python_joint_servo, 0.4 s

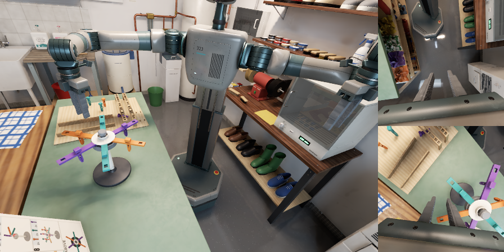R joints 85 59 -79 98 88 -96 48, 605 -404 1143, 1 0 -100, 15 99 0, 35. L joints 109 93 -81 119 -77 115 -106, 362 552 1272, -1 0 -100, -70 71 1, 44. Torso joints 863. Base. Camera 1033 218 1595, -76 -24 -60, -37 92 10
right.servo_j([1.487, 1.028, -1.382, 1.716, 1.536, -1.684, 0.836])
right.gripper.move(0.035)
left.servo_j([1.895, 1.621, -1.412, 2.074, -1.339, 2.005, -1.858])
left.gripper.move(0.044)
torso.move(0.863)
base.move(0.000, 0.000, 0.000)

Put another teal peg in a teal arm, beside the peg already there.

right.servo_j([1.362, 1.350, -1.384, 1.938, 1.519, -1.571, 0.679])
left.servo_j([1.895, 1.620, -1.413, 2.073, -1.340, 2.005, -1.858])
